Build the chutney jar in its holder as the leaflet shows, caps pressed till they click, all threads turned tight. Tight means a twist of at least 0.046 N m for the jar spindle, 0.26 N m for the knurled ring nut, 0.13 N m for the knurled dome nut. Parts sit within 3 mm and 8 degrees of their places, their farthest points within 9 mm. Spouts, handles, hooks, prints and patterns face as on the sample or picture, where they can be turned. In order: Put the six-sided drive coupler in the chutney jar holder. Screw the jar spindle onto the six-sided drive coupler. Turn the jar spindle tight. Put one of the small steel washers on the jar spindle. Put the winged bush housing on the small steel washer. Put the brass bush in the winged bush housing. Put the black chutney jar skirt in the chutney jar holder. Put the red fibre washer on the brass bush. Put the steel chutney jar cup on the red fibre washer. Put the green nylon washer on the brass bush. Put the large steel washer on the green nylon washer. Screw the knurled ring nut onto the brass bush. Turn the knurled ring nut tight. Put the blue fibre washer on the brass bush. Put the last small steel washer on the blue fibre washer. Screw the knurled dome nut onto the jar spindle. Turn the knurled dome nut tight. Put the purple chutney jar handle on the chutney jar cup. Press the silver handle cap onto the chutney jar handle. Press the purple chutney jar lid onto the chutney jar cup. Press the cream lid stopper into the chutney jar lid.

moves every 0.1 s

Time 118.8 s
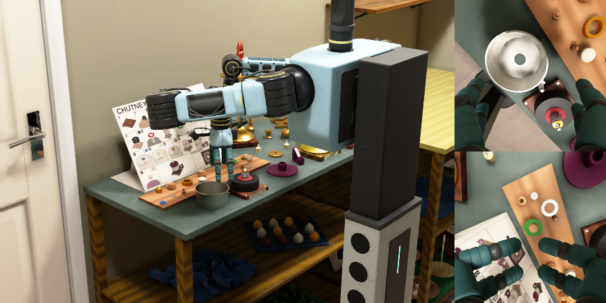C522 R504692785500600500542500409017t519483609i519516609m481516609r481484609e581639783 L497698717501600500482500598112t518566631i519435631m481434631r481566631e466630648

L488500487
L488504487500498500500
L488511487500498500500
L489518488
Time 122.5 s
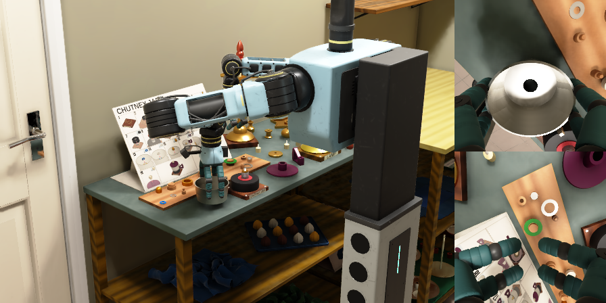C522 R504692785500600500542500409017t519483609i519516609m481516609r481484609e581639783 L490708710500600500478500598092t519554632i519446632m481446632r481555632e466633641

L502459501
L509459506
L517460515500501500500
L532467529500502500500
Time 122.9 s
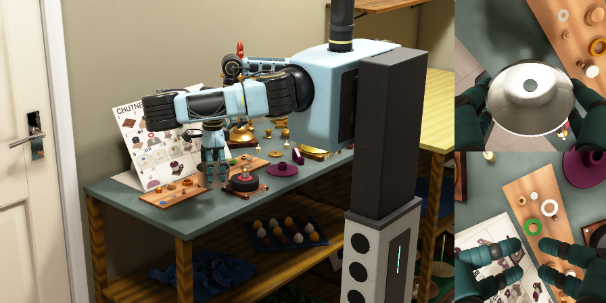C522 R504691785500600500542500409017t519483609i519516609m481516609r481484609e581639783 L492696712500600500478500598092t519554632i519447632m481446632r481554632e465628641

L545476541500503500500e509494558
L553487549499504500500
L555497550500504500500
L547505542
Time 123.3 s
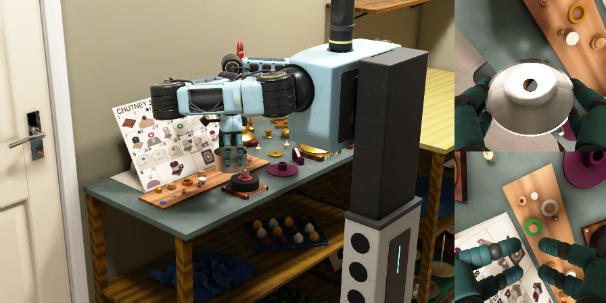C522 R504692785500600500542500409017t519483609i519516609m481516609r481484609e581639783 L506690726500600499482501598091t519554632i519447632m481447632r481554632e468627661

L535511530501502500500
L521510517
hold
hold
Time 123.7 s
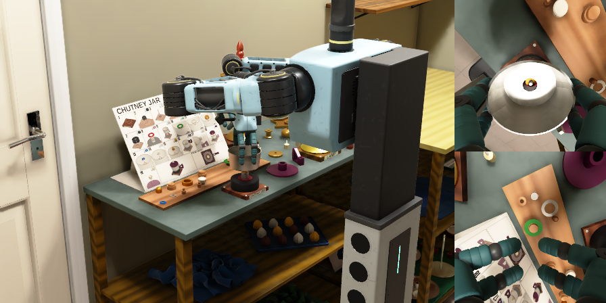C522 R504692785500600500542500409017t519483609i519516609m481516609r481484609e581639783 L515693734499600499483501599091t519554632i519447632m481447632r481554632e473629671

hold
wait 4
L499500499
hold
hold
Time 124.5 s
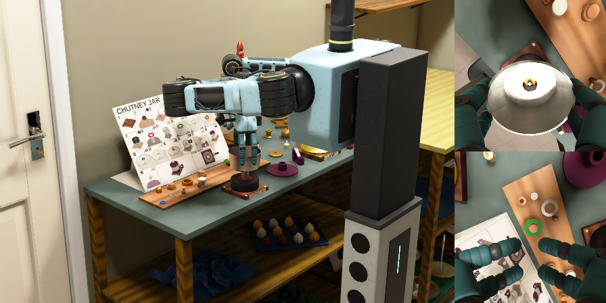C522 R504692785500600500542500409017t519483609i519516609m481516609r481484609e581639783 L515693734500600500484500599091t519554632i519447632m481447632r481554632e473629671

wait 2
L501500498
L501502498501500500500
L502504498502501500500
L501506498
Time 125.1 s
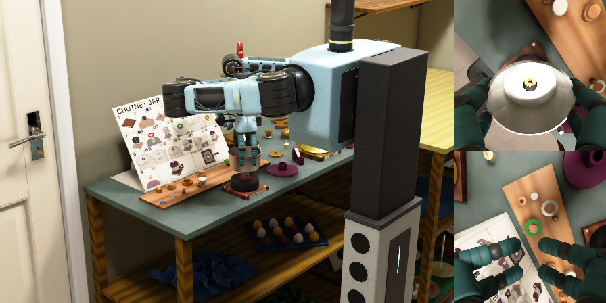C522 R504692785500600500542500409017t519483609i519516609m481516609r481484609e581639783 L515694734500600501484499599091t519554632i519447632m481447632r481554632e473630671

L501506498502501499500
L501507498
L501507499
L501507499
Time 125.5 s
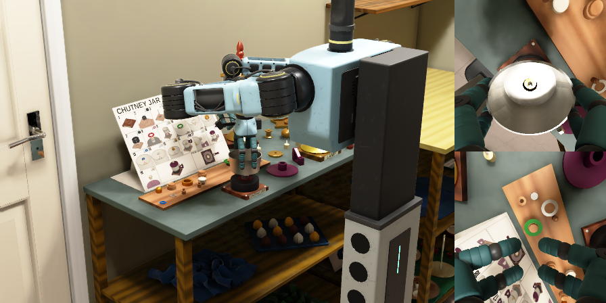C522 R504692785500600500542500409017t519483609i519516609m481516609r481484609e581639783 L515696734500600502485498599091t519554632i519447632m481447632r481554632e473631670

L501507499
L501507499t499486502i501521501m501520501r501478501
L501507499
L500507499
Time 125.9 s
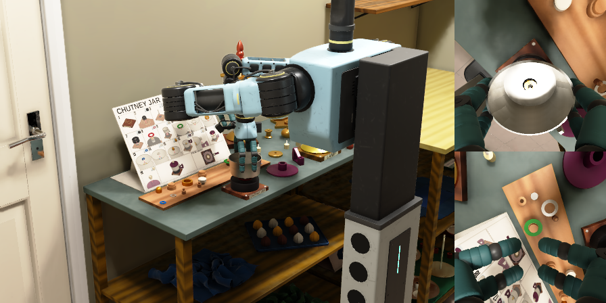C522 R504692785500600500542500409017t519483609i519516609m481516609r481484609e581639783 L515699734500600502485498599091t519554632i519447632m481447632r481554632e473632670

L500507499
L500507499
L501507499
L501507499
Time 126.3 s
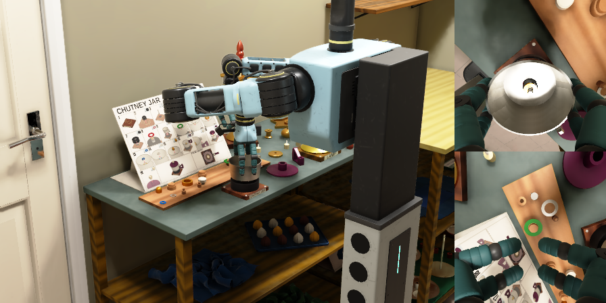C522 R504692785500600500542500409017t519483609i519516609m481516609r481484609e581639783 L515701734501600502484498599091t519554632i519447632m481447632r481553632e473633670

L501505499
L501503499
hold
hold
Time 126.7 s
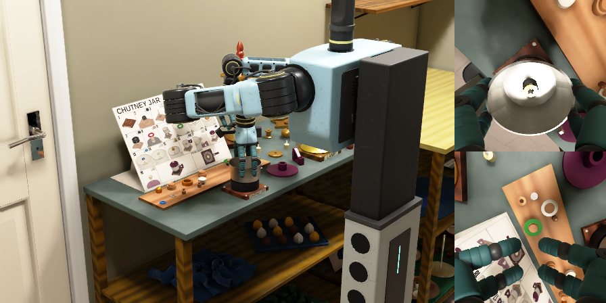C522 R504691785500600500542500409017t519483609i519516609m481516609r481484609e581639783 L515702734500600503484498599091t519554632i519447632m481447632r481553632e474634670

Rt500498503i500502503m500502503r500498503
Rt500488514i500512514m500512514r500488514
Rt500472521i500530522m500530522r500470522
Rt500462518i500542519m500542519r500458519
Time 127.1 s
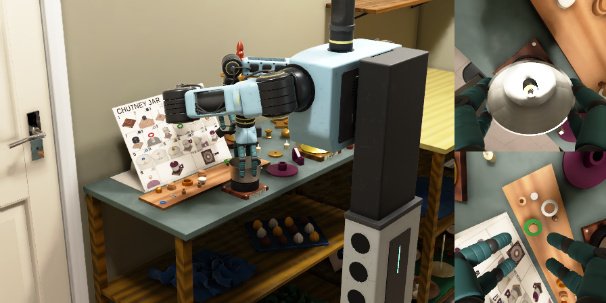C522 R504692785500600500542500409054t519464627i519534626m481534627r481466626e581639783 L515702734500600503484498599091t519554632i519447632m481447632r481553632e474634670

Rt500464508i500537510m500537510r500463510
Ri500524501m500524501r500476502
Rt500490499r500488499
Ri500505499r500495499
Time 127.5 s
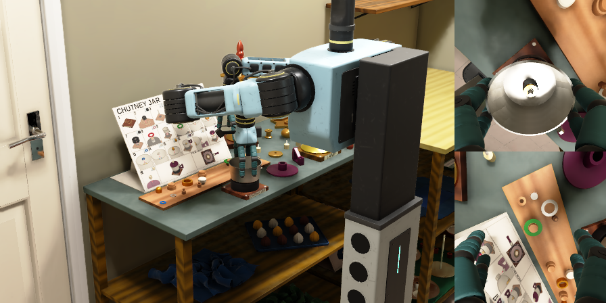C522 R504692785500600500542500409112t518434631i519564631m481565631r481435631e581639783 L515702734500600503484498599091t519554632i519447632m481447632r481553632e474634670

hold
L500499499
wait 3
Rt500510500i500490500m500490500r500509500 L501500499t500492502i501513502m501512502r501487502
Rt500512500i500488500m500488500r500512500 L501501499t500499500i500502500m500502500r500498500
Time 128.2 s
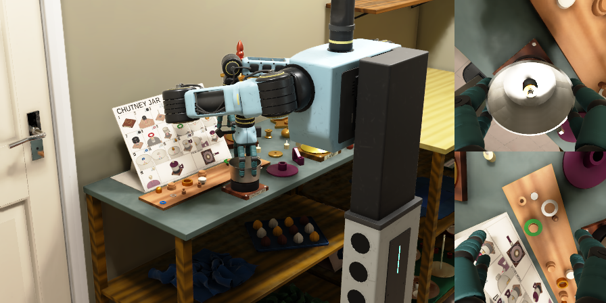C522 R504691785500600500542500409106t518440631i519562631m481561632r481438632e581639783 L515702734500600502484498599092t519554632i519446632m481447632r481554632e474634670

Rt500511500i500488500m500489500r500511500 Lt500502500i500498500m500498500r500502500
Rt500511500i500489500m500489500r500511500 Lt500503500i500497500m500496500r500503500
Rt500511500i500489500m500489500r500511500 Lt500507500i500492500m500492500r500507500
Rt500511500i500489500m500489500r500511500 Lt500508500i500491500m500491500r500509500
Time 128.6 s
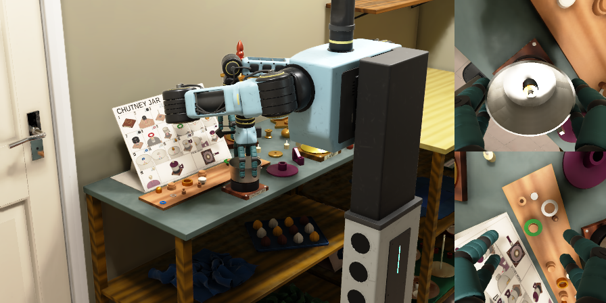C522 R504692785500600500542500409078t519454631i519548631m481547632r481452632e581639783 L515703734500600502484498599105t519561632i519440632m481440632r481560632e474634670

Rt500511500i500489500m500489500r500511500 Lt500507499r500508499
Rt500511500i500489500m500489500r500511500 Lt500503499r500504499
Rt500512500i500489500m500489500r500511500
Rt500512500i500489500m500489500r500511500
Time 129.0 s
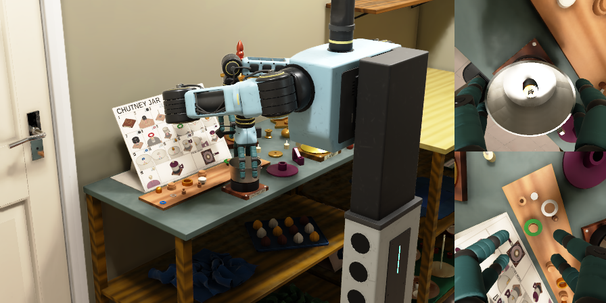C522 R504691785500600500542500409051t519468631i519535631m481535632r481464632e581639783 L515703734500600502484498599112t519565631i519435632m481435632r481565631e474634670

Rt500507500i500488500m500488500r500512500
Rt500506500i500495500m500495500r500507500
Ri500494500m500494500r500506500
Rt500504499i500495499m500495499r500505499
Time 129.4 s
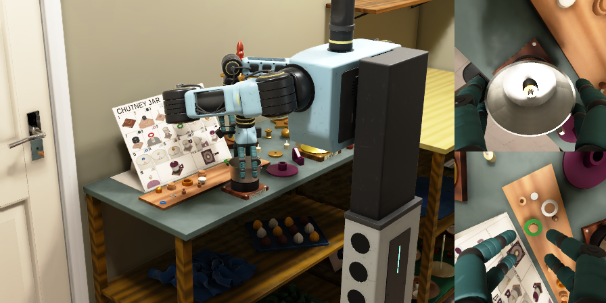C522 R504692785500600500542500409036t519475631i519527632m481526632r481474632e581639783 L515703734500600502484498599112t519565631i519435632m481435632r481565631e474634670

Rt500501499i500497499m500497499r500503499
Ri500498500 Lm500500499
Rt500499500i500499500 L501498499
L501496499
R500499498 L500489499
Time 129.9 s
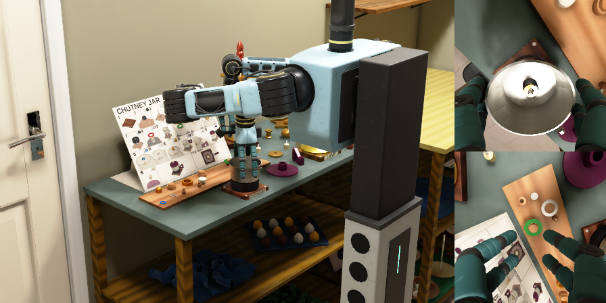C522 R504692785500600500542500409032t519476631i519524631m481524631r481476631e581639783 L515702734500600502484498599112t519565631i519435632m481435631r481565631e474634670

R500499497 L499479499500499501500
L497472499500498501500t500490500i500509499m500510500r500490500
R500499497 L494472499500494500500t500487500i500511499m500513500r500488500
L490477499500490500500t500488500i500510499m500512500r500488500
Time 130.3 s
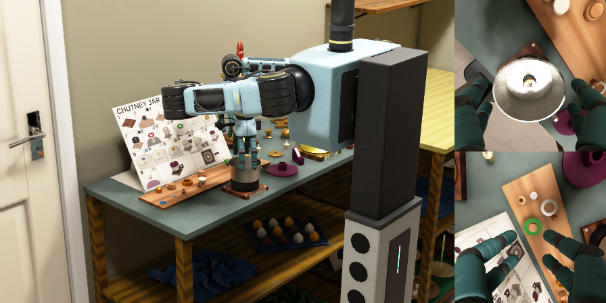C522 R504691785500600500542500409032t519476631i519524631m481524631r481476631e581639783 L514695734500600503482497598099t519557631i519441632m481442631r481558631e473631669

R500500497 L485486499499486500500t500488500i500511500m500512500r500489500
L482493499499484500500t500488500i500512500m500512500r500489500
R500500497 L480497499499482500500t500488500i500512500m500512500r500489500
L480499499500482500500t500488500i500511500m500512500r500489500
